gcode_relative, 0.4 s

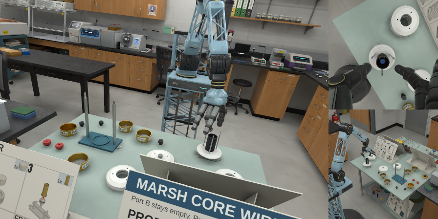R 673 235 185, 12 15 -98, 85 -53 2, 56, tips 0 -40 176, 30 122 160, 0 38 178, -30 123 158. Base. Camera 1526 151 619, -89 -17 -43, -24 96 11

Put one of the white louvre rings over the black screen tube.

G91 G1 X0.2 Y0.2 Z6.4 A0.0 B0.0 C0.0 S56.3
M100 (index) 0.0 0.9 -1.1
